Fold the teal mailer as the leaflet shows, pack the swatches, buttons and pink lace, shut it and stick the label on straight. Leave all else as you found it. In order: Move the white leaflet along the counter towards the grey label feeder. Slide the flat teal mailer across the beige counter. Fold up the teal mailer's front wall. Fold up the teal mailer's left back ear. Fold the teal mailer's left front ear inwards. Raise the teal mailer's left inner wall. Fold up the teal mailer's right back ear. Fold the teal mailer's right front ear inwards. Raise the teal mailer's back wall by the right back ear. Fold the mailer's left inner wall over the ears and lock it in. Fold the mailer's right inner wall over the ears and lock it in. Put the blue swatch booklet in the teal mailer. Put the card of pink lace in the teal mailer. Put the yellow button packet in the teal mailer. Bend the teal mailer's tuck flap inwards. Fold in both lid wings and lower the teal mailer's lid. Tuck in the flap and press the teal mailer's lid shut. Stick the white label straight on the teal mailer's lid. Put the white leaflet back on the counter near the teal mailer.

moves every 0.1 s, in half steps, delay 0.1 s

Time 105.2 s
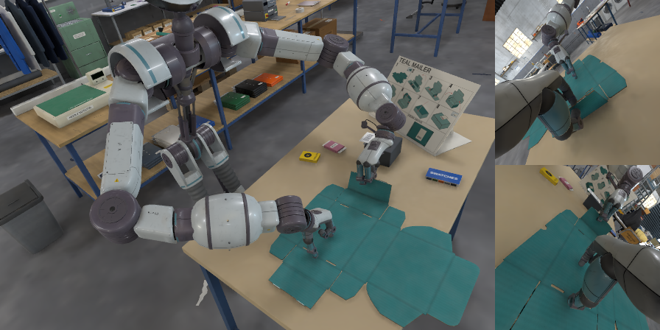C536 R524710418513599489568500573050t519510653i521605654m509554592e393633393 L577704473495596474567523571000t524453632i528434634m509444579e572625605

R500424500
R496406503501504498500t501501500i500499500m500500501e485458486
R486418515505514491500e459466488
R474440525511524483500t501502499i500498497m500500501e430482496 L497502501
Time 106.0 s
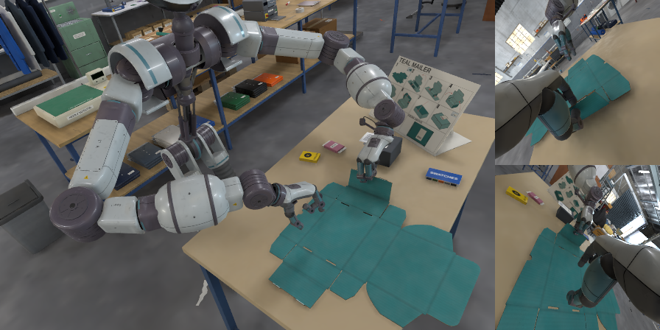C536 R517687426530595492584478549042t521515652i521600654m509554592e373625391 L576699472497597474563522574000t524452632i528434634m509444579e573621606

R468496535513530475500t500504499i500498500m499500500e426540534 L498474499500492500500
R472498533512528477500t501513499i501489500m500500496e434542536 L497474496
R474498529510526480500t500499500i501498495m500500499e441548541 L496472494500498500500
R475496527508526480500t501498494i501501492m500500501e446554549 L496468494500498500500
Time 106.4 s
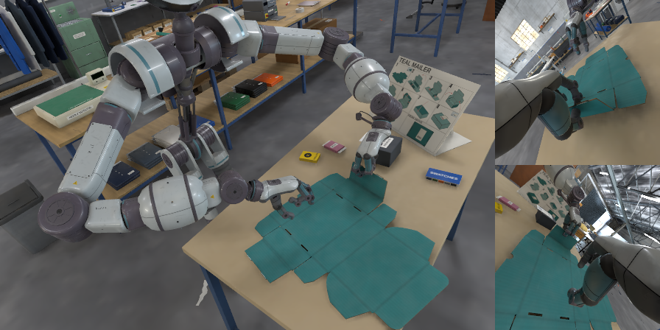C536 R511685433544589492587459527032t522522651i522593651m508554591e356633398 L576693471498597474559522577000t525452632i535436634m509444579e573618609

R475496527508526480500t500495493i501504492e448558554 L494470495
R474498529508526480500t501502490i501500495m500500501e448564561 L493470496t503488494i495511493
R475498527508526480500t500503498i500498499e450566567 L495466493
R475498527510528480500t500500499i500500499e454566571 L495466493
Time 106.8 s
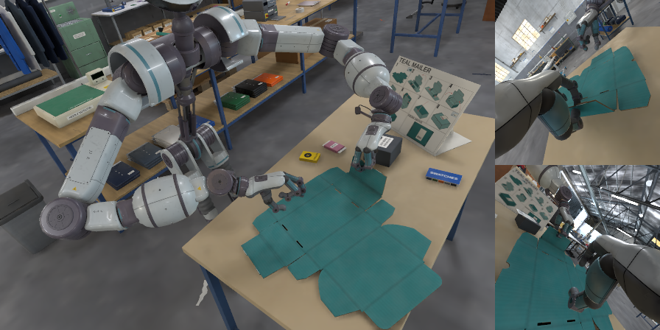C536 R505683439555583489583445507035t523520641i523595641m508554593e345644409 L575685470498597474559522578000t523452632i533435634m509444579e574615609

R474498529510530480500t501502494i501499496e456570581 L493462492500498500500
R470498532509530478500t500503498i500498499m500500499e456574594 L492452489t506488494i498512491
R470514532509530478500t500499499i500500499m500500501e459576602 L488452489
R479552523506522483500t500501497i500499498e468574607 L488454489
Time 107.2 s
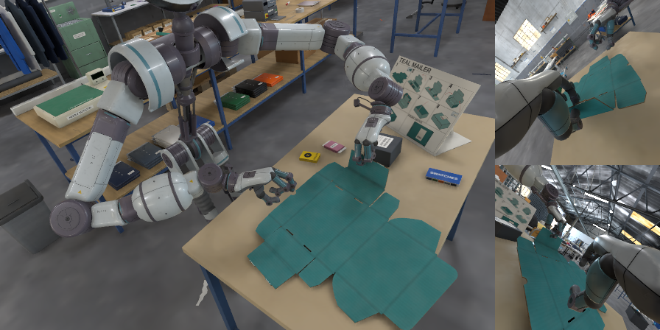C536 R499682446565573481571432483032t523522639i524594639m508554592e333662431 L573674468498596474558522578000t523452633i530435635m509444579e575610609

R492582512503514490500t501503499i501497499m500500499 L492460489
R498590504t500500499i500500499m500500499 L496480494i501511492
R503578499t501500500i500500499
R506562496t500503499i500497499m500500498
